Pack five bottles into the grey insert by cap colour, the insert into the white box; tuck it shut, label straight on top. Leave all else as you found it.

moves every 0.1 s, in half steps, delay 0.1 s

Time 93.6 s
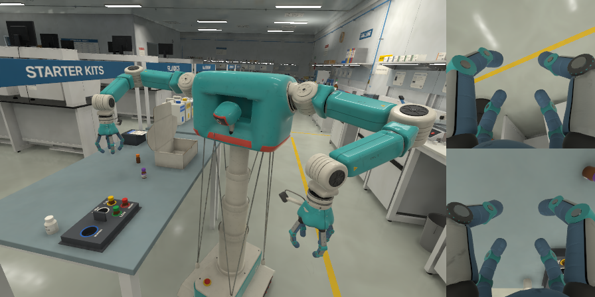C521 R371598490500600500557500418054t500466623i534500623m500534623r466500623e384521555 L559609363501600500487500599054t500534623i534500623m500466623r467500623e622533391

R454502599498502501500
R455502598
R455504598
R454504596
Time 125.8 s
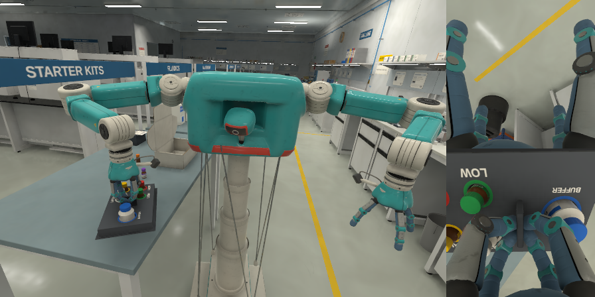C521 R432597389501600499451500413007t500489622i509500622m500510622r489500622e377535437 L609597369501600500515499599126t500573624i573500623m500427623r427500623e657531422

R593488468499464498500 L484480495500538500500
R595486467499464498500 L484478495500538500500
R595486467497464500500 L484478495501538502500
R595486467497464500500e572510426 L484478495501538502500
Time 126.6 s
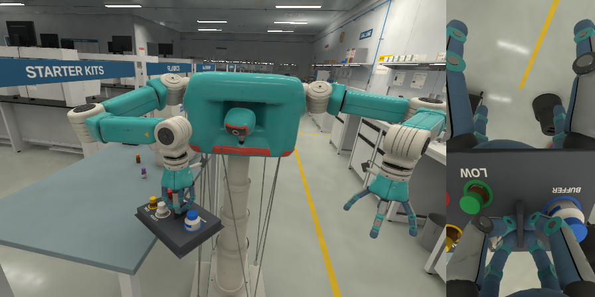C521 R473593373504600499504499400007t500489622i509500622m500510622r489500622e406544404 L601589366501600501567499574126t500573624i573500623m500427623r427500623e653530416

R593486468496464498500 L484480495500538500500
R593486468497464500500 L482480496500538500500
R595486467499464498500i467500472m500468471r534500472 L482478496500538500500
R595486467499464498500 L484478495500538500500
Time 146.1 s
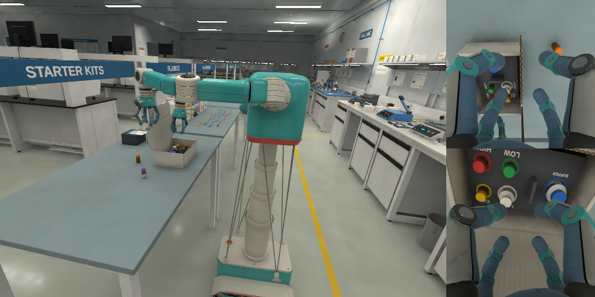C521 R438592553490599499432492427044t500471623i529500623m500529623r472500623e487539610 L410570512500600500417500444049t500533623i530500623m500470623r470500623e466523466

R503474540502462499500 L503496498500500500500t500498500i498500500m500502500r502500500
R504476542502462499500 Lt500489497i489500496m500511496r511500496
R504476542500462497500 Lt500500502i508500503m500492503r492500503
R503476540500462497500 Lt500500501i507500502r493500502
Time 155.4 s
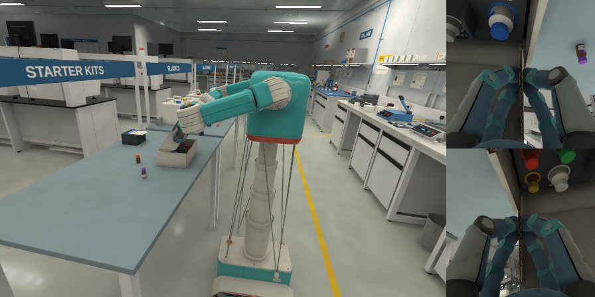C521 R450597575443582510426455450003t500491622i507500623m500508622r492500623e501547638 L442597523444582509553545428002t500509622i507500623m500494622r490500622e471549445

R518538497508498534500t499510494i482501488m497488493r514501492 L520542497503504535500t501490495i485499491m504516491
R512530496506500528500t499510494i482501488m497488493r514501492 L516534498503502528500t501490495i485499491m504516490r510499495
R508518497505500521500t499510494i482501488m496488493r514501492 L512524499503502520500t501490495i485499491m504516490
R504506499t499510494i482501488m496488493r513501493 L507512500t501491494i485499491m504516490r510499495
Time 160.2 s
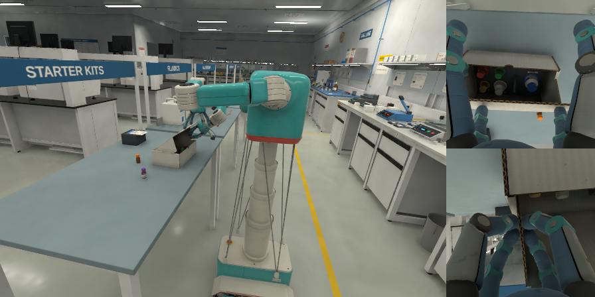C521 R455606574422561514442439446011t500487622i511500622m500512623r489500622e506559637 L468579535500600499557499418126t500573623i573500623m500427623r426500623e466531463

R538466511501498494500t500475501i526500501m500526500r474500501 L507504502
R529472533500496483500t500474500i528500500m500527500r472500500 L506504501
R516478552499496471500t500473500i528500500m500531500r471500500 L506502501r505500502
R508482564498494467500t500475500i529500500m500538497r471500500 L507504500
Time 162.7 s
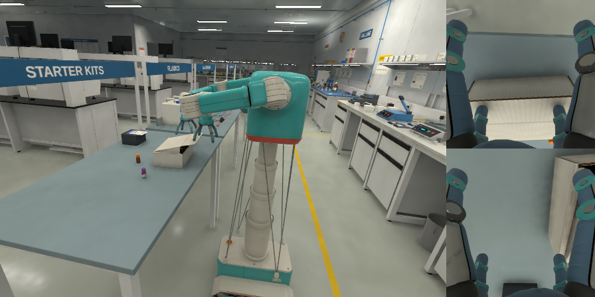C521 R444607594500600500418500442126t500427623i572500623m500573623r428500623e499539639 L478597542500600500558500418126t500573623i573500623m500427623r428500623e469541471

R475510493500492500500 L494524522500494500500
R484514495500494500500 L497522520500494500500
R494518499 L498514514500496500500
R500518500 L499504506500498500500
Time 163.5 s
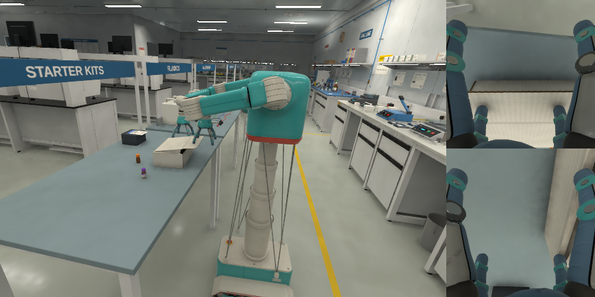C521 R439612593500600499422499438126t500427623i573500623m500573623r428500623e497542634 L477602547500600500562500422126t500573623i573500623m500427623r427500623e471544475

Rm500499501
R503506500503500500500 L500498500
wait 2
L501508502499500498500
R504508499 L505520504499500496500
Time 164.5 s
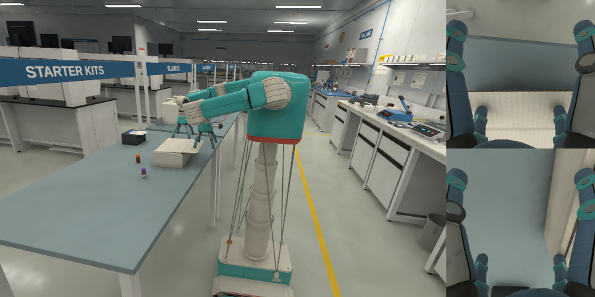C521 R439612593499600498422498438126t500427623i573500623m500573623r428500623e497542634 L478610548504600499562496422126t500573623i573500623m500427623r427500623e472549476

L503558500498500494500
Ri498500501 L500558497498500494500m500504502
Rm500498501 L499548498
L498540497m500505502
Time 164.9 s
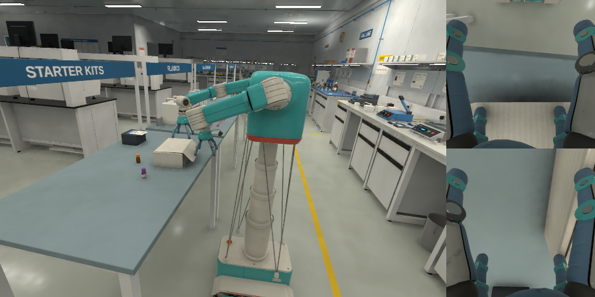C521 R439612593500600498422499438126t500427623i573500623m500573622r428500623e497542634 L479621549507600499562495421126t500573623i573500623m500425622r427500623e475555477

L496532498
Ri498500500 L496520498
L493504500499500506500r498500499
L486492501501500512500m500499500r497500499
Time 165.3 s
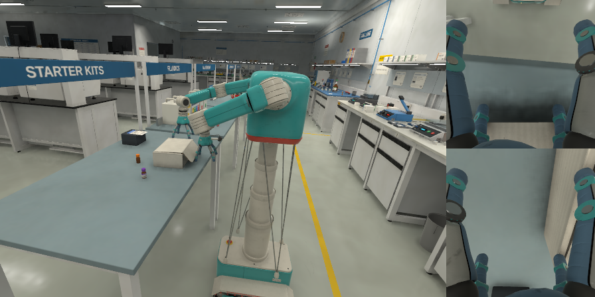C521 R439612593500600498422499438126t500427623i573500623m500573623r428500623e497542634 L479629548508600499562494422126t500573623i573500623m500429624r429500624e477559478

Ri497500501m500498502 L480478503501500512500m500498499e490478500
L475464503502502509500r496500499
L475454503502502506500m500496498
R504508499m500497501 L476446505m500494498
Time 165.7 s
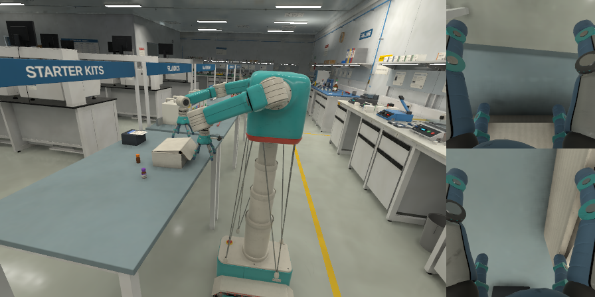C521 R439612593499600499421498438126t500427623i574500622m500574623r428500623e497542634 L476625548501600499562498422126t500573623i573500623m500432625r428500624e476555478

L478440504m500494497r497500499
Ri496500502 L475436503m500494497
Rm500496501 L466444505m500494497r498500499
L455454506m500493497r499500499
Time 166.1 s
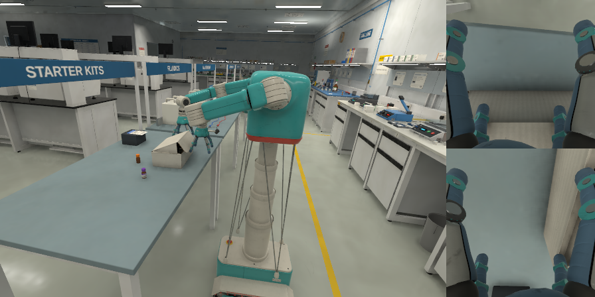C521 R439612593499600498421498438126t500427623i574500622m500574623r428500623e497542634 L472614549500600500562500421126t500573623i573500623m500430624r426500623e473549477

L446470505r500500499
L445484506m500494497
Ri495500502 L454492505r501500500
L465494503
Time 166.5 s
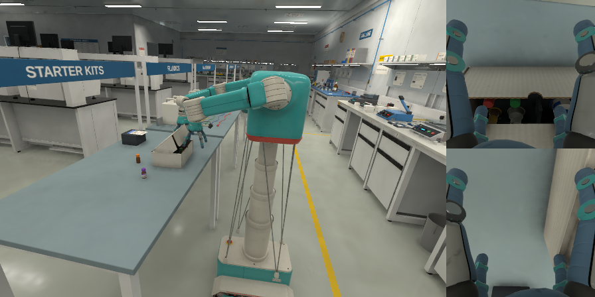C521 R439612593499600498422498438126t500427623i574500623m500573623r428500623e497542634 L462608550500600499561499421126t500573623i573500623m500427623r426500623e472545479

L493492500
Rm500496501 L520488497
L546478495500498500500m500497499
Ri494500503m500495502 L565468494e492486486
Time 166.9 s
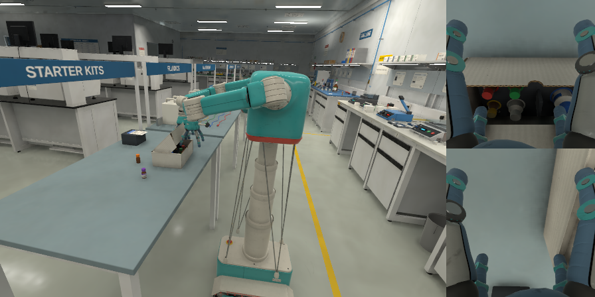C521 R439612593499600498422498438126t500427623i574500623m500573623r428500623e497542634 L460607550500600500561500421126t500573623i573500623m500426622r427500623e472545479

L577452490m500498500
L577434490m500500501
L551414495m500503501
Ri494500502 L519402499m500504501
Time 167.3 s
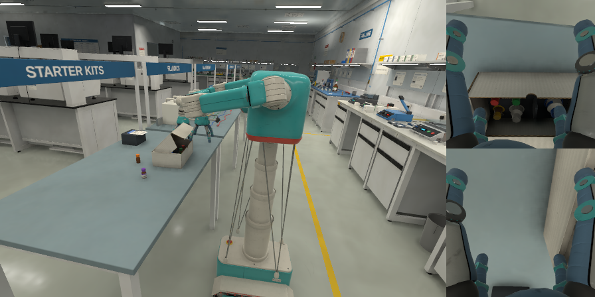C521 R439612593499600498422498438126t500427623i573500623m500573623r428500623e497542634 L475597549500600500562500422126t500573623i573500623m500423622r427500623e470541476

L484418502m500503501
L462446503
Ri493500502 L459472505
L466490505m500501500
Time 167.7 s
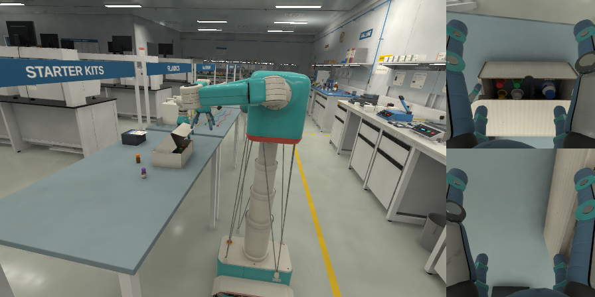C521 R439612593499600498422498438126t500427623i573500623m500573623r428500623e497542634 L473580549500600500562500422126t500573623i573500623m500427623r427500623e468532477

L481498501
hold
Rm500495502
hold
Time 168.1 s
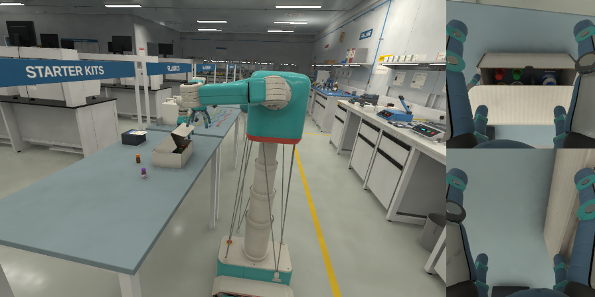C521 R439612593499600498422498438126t500427623i573500623m500573623r428500623e497542634 L468579549500600500562500422126t500573623i573500623m500428623r427500623e468531477

L498498501
Ri492500503 L487500502
L472500503
L445500506500502500500
L423502510
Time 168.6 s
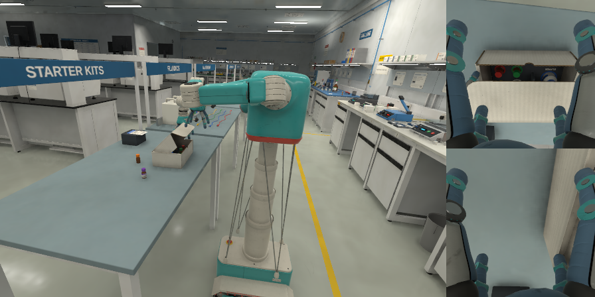C521 R439612593499600498422498438126t500427623i573500623m500573623r428500623e497542634 L465580550500600500562499422126t500573623i573500623m500428623r427500623e469531477

L417516512500502500500
L426530510
L445540506500502503500
Rm500494503 L461546504
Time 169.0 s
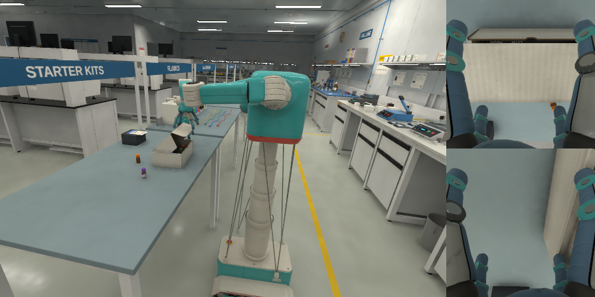C521 R439612593499600498422498438126t500427623i573500623m500573623r428500623e497542634 L449583552501600499561499421126t500573623i573500623m500428623r427500623e470531483

L477550502
Ri491500503 L488550501501500504500
L491550502503500510500
Rm500495502 L487546502503500518500e501516494
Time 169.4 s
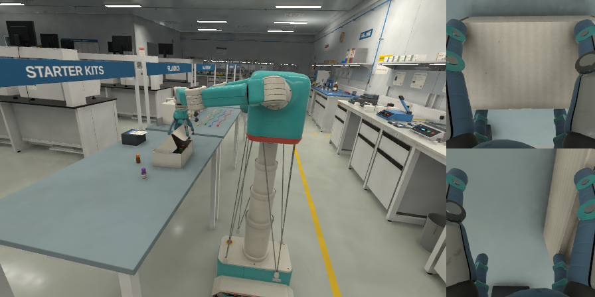C521 R439612593499600498422498438126t500427623i573500623m500573624r428500623e497542634 L443594553499600499560500420126t500573623i574500623m500427623r427500623e472536486

L483542500503500518500i498500501m500501501
Rm500495501 L481538501502500516500
L490532500t500498501r501500501
L500526500501500504500m500503501
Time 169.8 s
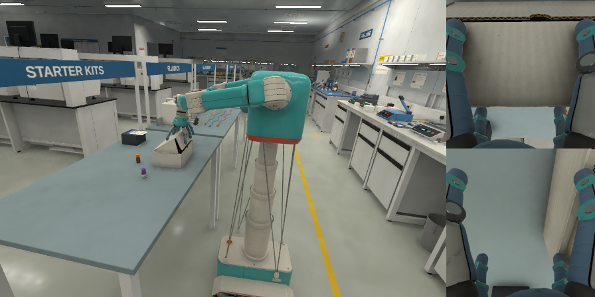C521 R439612593499600498422498438126t500427623i573500623m500573624r428500623e497542634 L439604553487599501560509420126t500574623i574500623m500426622r426500623e473540486

L510518497499500498500t500497501
L516510495498500494500m500504502r503500502
L519498496498500491500i498500500m500505502
L522484496498500491500i499500500r504500501
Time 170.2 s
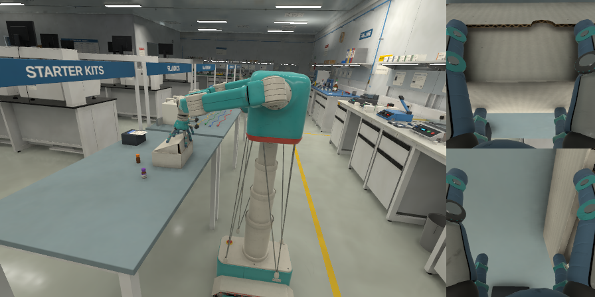C521 R439612593499600498422498438126t500427623i573500623m500572623r428500623e497542634 L440607553486599502560510420126t500573623i573500623m500424622r425500622e473542485

Ri492500504 L529468496499500488500t500501500i501500500m500506503r505500502
L536458495498500487500r504500501
L538454497496500485500m500501501r501500500
Ri492500503m500496502 L541456495496500485500m500499499r499500499
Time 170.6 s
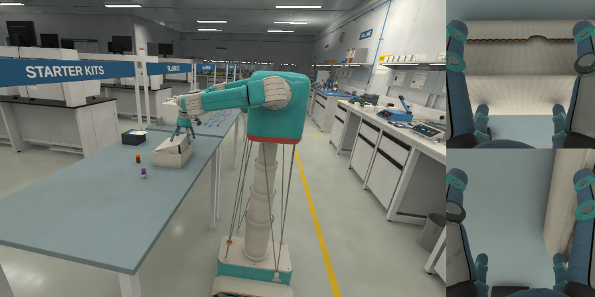C521 R439612593499600498422498438126t500427623i573500624m500572623r428500623e497542634 L446602552493600501560505420126t500572624i573500623m500429624r429500624e472540483

L548472494498500491500m500498499r498500499
Ri492500502 L552492494m500498499
Rm500497501 L540520493
L522542496e504520495
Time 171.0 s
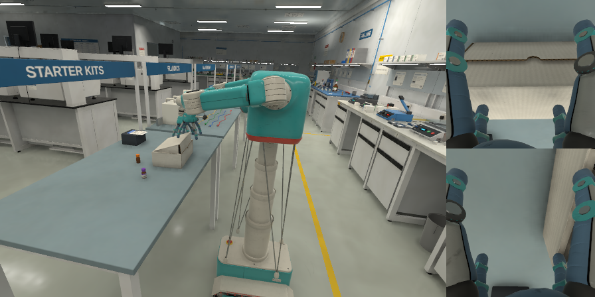C521 R439612593499600498422498438126t500427623i572500624m500572624r428500623e497542634 L456596551499600499560500420126t500573624i573500623m500428624r428500623e471539480

L513548500r499500500
Ri492500502 L510546500
L506538498
L504532499
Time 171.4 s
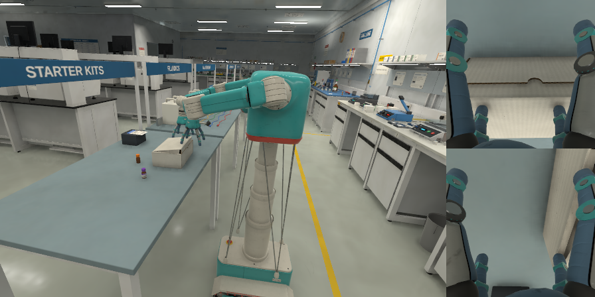C521 R439612593499600498422498438126t500427623i573500623m500572623r428500623e497542634 L460606550499600499560500420126t500573624i573500624m500427623r427500623e472544479

L502524499
Rm500497501 L500516500
L500510500m500501500
Lr501500500
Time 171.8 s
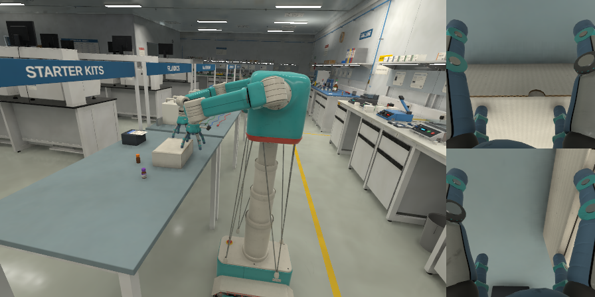C521 R439612593499600498422498438126t500427623i573500623m500572623r428500623e497542634 L460611550499600500561501420126t500573624i573500624m500426623r427500623e473547480

Ri493500503m500498501
hold
Ri500500501m500501500 Lr502500501
Ri503500499r496500498 Lm500502501
Ri504500498r488500494 Lr503500501
Ri513500493r488500494
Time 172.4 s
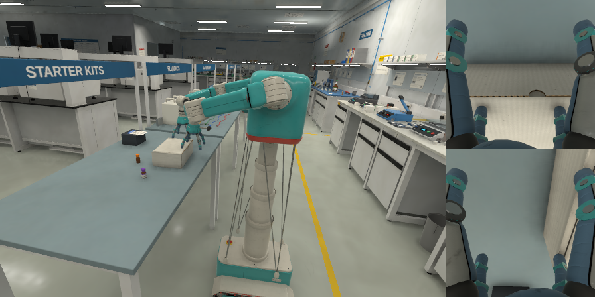C521 R439612593499600498422498438126t500427623i573500623m500573623r427500623e497542634 L460611550498600500561502420126t500573624i573500624m500426623r426500623e473547479

Ri520500488m500499500r485500491
Rr487500491
Ri511500492r489500492 Lm500503501
Ri506500495 Lr503500502
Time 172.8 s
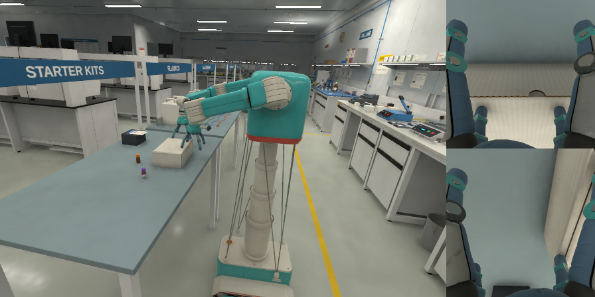C521 R439613593498600499422498438126t500427623i591500613m500574622r411500614e497542634 L460611550498600500561502420126t500573624i573500624m500426623r426500622e473547479

Ri503500497m500498501
R503504500t500504500m500493501r499500499 L502504499t500496500i496500500m500507501r507500501
R503494500t500512500m500486501 L502494499t500488500i488500500m500514501r514500501
R503480500503498498500t500512500m500485501 L500480497m500514501
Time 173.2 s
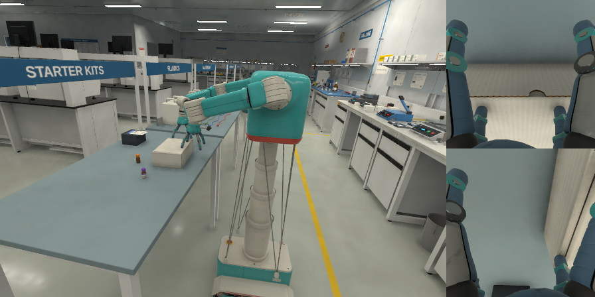C521 R439613593498600499422498438126t500428623i595500609m500574622r404500609e497542634 L460611550498600500561501421126t500572624i572500624m500427622r427500623e473547479

R503462500510486500500t500510500m500486501e490470497 L500458493t500491499i491500499m500514501r512500500
R502450499517472502500t500507500m500488500 L498442487500504497500t500494499i491500499m500512500r510500499
R496450498520468503500t500505500m500488500 L495452479500516497500t500495500i490500500m500511500r510500500
R488462501518468504500t500504500m500488500 L492476476499528498500t500495500i489500500m500511500r511500500
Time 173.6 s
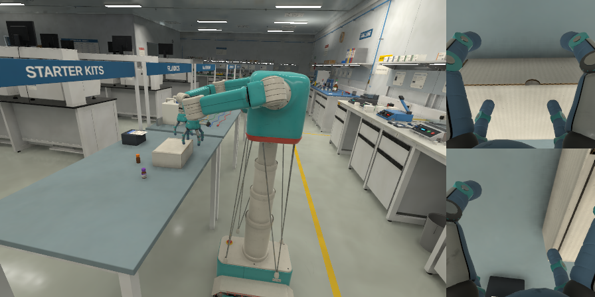C521 R439606593497600505429502430101t500442624i596500608m500557623r405500610e496537634 L460604549500600500560500420101t500558623i558500623m500444623r443500623e471543477

R484472502518468504500t500505499m500488500 L490486473500536500500t500494500i488500500m500512500r512500500
R484482505518466504500t500507499m500488500 L489490468500538500500t500492500i489500500m500512500r512500500
R482488503518468504500t500508500m500488500 L489492466500536500500t500492500i488500500m500512500r512500500
R481492504519468506500t500509500m500488500 L489494466500536500500t500491500i488500500m500512500r512500500
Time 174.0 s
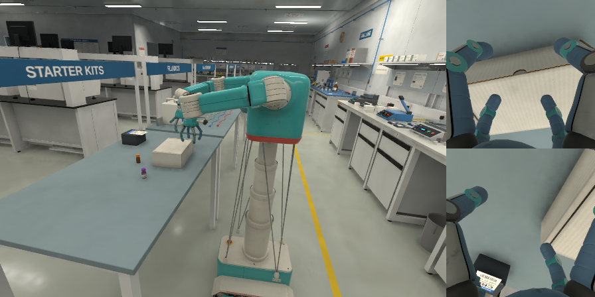C521 R436600594492598518448511415080t500449623i596500608m500543623r405500610e493532631 L457600543500600500538500408080t500551623i545500623m500458623r456500623e469541471

R479496505519466506500t500508500m500489500 L488494464500536500500t500492500i488500500m500512500r512500500
R479498505518466504500t500510500m500495500 L488494464500536500500t500489500i487500500m500513500r513500500e493486468
R478496504518468504500t500512500m500495500 L488494464500536500500t500488500i487500500m500513500r513500500
R478496504519468506500t500512500 L489494466500536500500t500488500i487500500m500512500r513500500
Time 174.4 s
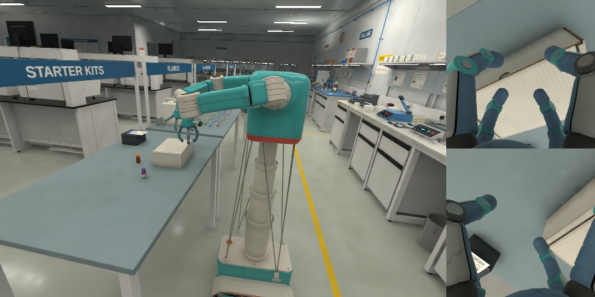C521 R430599596482594529472523407055t500462623i596500608m500530623r405500610e491530627 L454599534500600500508500400051t500538623i529500624m500473624r472500624e467538462

R479498505519468506500t500501500m500495499 L488494464500536500500t500487500i494500500m500506500r506500500
R482498506518468504500t500504498i497500503m500490497r501500500 L488494464500536500500t500487499i494500499m500504499r506500499
R479496505518468504500t500502500i501500500m500499500r498500498 L489494466500536500500t500492500i497500499m500503499r503500499
R479498505519468506500t500507499i499500501m500495499r499500499e498488494 L489494466500536500500t500498498i490500497m500508497r509500497
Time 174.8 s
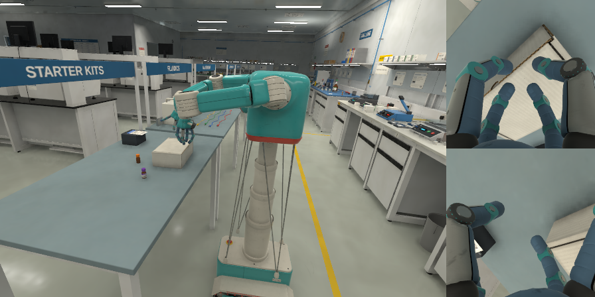C521 R425599597472589535492534407043t500468623i596500609m500525622r406500611e490530625 L452599527500600500485500401029t500524623i520500624m500481624r481500624e467537457

R479498505518468507500t500501501i501500499m500505502r497500497 L488494464500534500500t500498500i498500500m500501500r501500500
R481498504518466504500t500500501m500504501r497500497 L488494464500534500500t500497499i497500499m500503499r503500499
R479496505518466504500t500499501 L488494464500536500500t500493498i494500497m500507497r507500497
R479496505518468504500 L488494464500538500500t500499501i501500501m500498501r499500501
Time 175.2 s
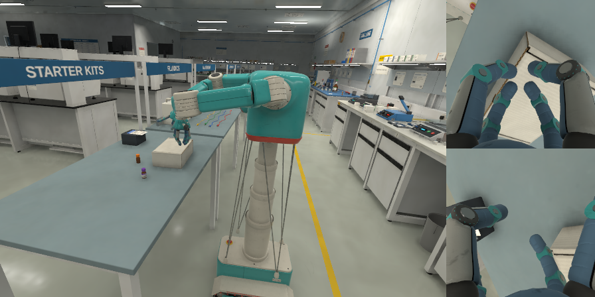C521 R420599598460583539513547413040t500472623i595500610m500525623r407500612e490528624 L449598520500600500459500409020t500519622i515500622m500485622r485500622e467535450

R480498507518468504500 L488492464500536500500t500498500i497500499m500503499r503500499
R480498507519468506500 L488492464500536500500t500501501i505500502m500495502r495500502
R480496507519468506500 L487494465500536500500
R479496505516468505500 L488494467500534500500
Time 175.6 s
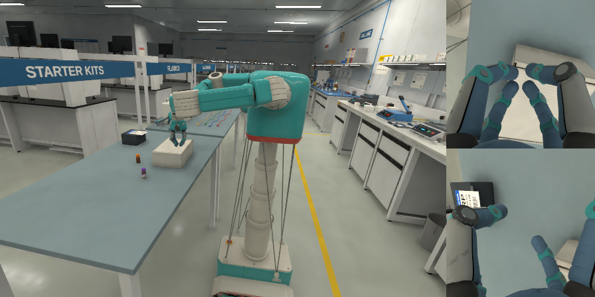C521 R415599599448576539531559426042t500472623i595500610m500527623r407500612e490527624 L446597512500600500436500423015t500516622i513500622m500488622r488500622e468534443

R479498505518466504500 L493494473500528500500t500500501
R480498507518466504500 L497494482501520502500
R479498508518468504500 L498496491
R479496508518468507500 L500498497498502501500r499500500
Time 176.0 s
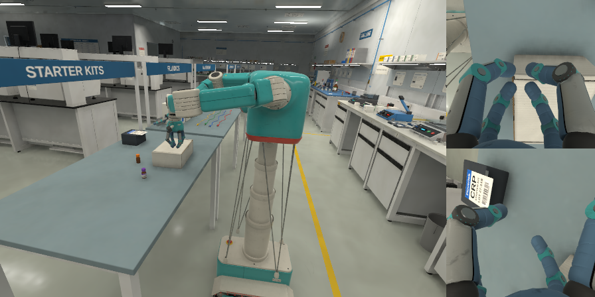C521 R410599600436569534546569445042t500472623i595500610m500527623r407500612e490527626 L443596506500600501421500439019t500517623i517500623m500484623r484500623e469533438

R479496508518468507500
R480498507518468504500
R480496507518468504500
R479496508518468504500e498496501
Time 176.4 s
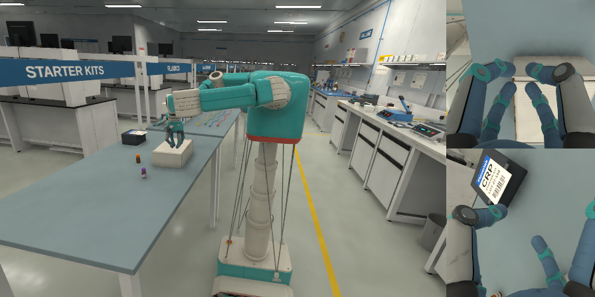C521 R404599602426563526554577467042t500472623i595500610m500527623r407500612e491527627 L443596506499600500420499439019t500517623i517500623m500484623r483500623e469533438

R480496507514474505500
R484496505510482503500
R492496503506492501500
hold
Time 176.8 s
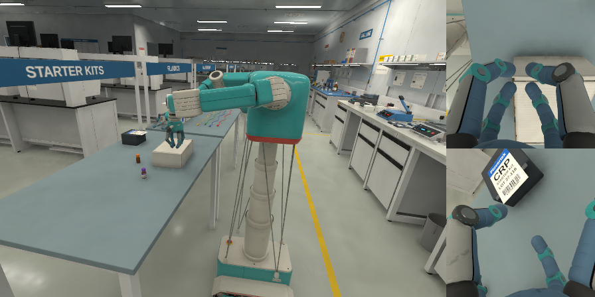C521 R400599603421558518557581486042t500472623i595500610m500527623r407500612e491526628 L443596506499600500420499439019t500517623i517500623m500484623r483500623e469533438

R502496499
hold
B501500500
B510500500
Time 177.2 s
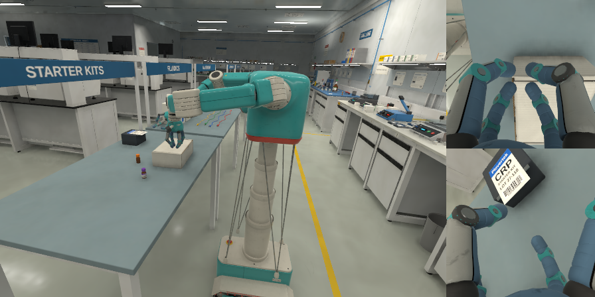C521 R399599603420558517557581488042t500472623i595500610m500527623r407500612e491526627 L443596506499600500421499439019t500517623i517500623m500484623r483500623e469533438

B525500500
B536500500
B539500500
B533500500
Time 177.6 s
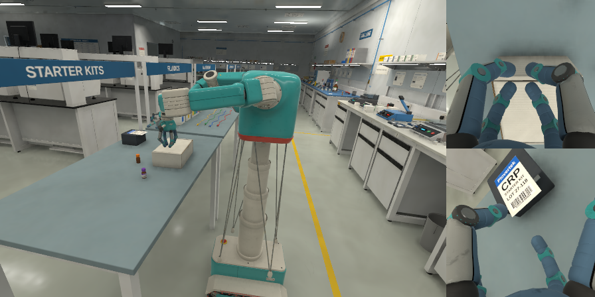C521 R387599605421558517557581488042t500472623i595500610m500527623r407500612e482526629 L431597507499600500421499439019t500517623i517500623m500484623r483500623e460533440

B519500500
hold
hold
hold
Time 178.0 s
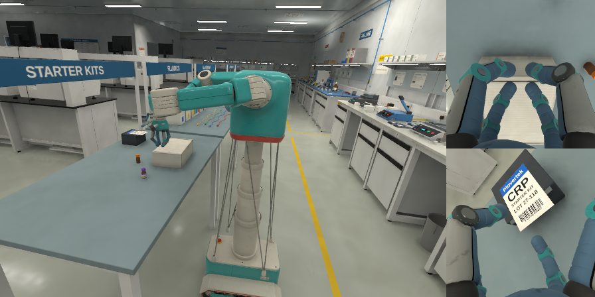C521 R381598605420558517557581488042t500472623i595500610m500527623r407500612e473526630 L426596508499600500420499439019t500517623i517500623m500484623r483500623e451533441

hold
hold
hold
R503504500
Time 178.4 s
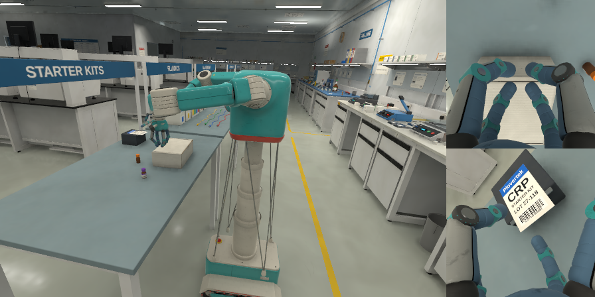C521 R380599606421558517557581488042t500472623i595500610m500527623r407500612e473526630 L425597508499600500421499439019t500517623i517500623m500484623r483500623e451533441

R496520501
R488540501
R484552502500498503500 L500498500
R482554503
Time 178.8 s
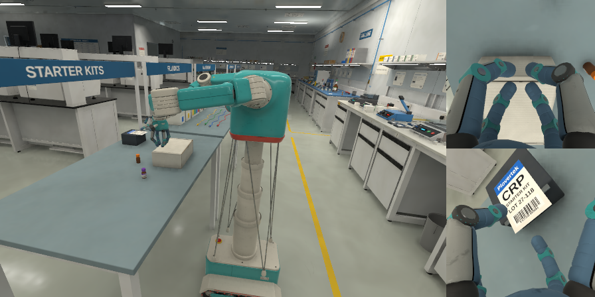C521 R379605606420558517557581488042t500472623i595500610m500527623r407500612e472530628 L425596508499600500421499439019t500517623i517500623m500484623r483500623e451533441

R481548501
R475530503
R469514505
R472500506
